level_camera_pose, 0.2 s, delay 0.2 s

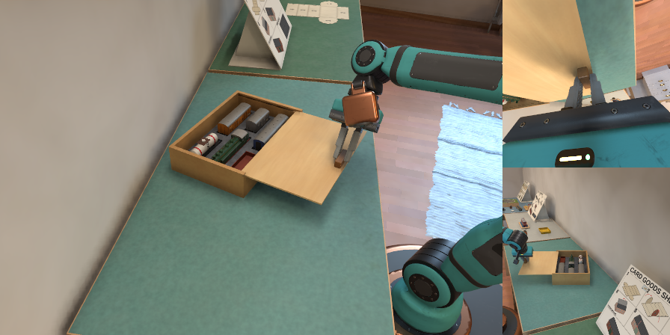R 220 601 787, -30 79 -53, 87 0 -49, 15. Camera 684, 1 63 78, 100 -1 0
R555650447470579447587500451015

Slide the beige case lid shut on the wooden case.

R546650452469579447587501451000
